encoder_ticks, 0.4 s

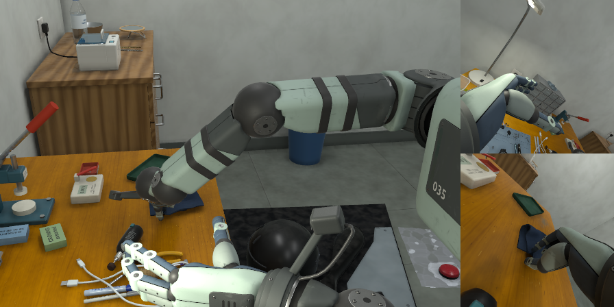R joints 96 -3 -15 60 43 -39 83, 546 -438 16, 5 -23 -97, -32 -92 21, 7, tips 13 25 105, 13 53 106, 5 37 63, -8 34 55. L joints 138 47 13 129 -45 27 7, 523 111 334, 32 -95 3, -95 -32 4, 81, tips 13 10 103, 18 -89 104, 3 -89 105, -11 -90 102. Torso joints 655. Camera 527 520 628, -13 -89 -44, -99 14 0
3141,2015,1873,2730,2542,1606,2998,7,13,25,105,13,53,106,5,37,63,-8,34,55,3619,2581,2201,3510,1535,2359,2129,81,13,10,103,18,-89,104,3,-89,105,-11,-90,102,655

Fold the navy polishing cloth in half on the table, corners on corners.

3140,2018,1872,2731,2540,1609,2997,0,13,31,105,13,47,106,5,37,63,-8,34,55,3618,2580,2201,3510,1535,2359,2129,81,13,10,103,18,-89,104,3,-89,105,-11,-90,102,655
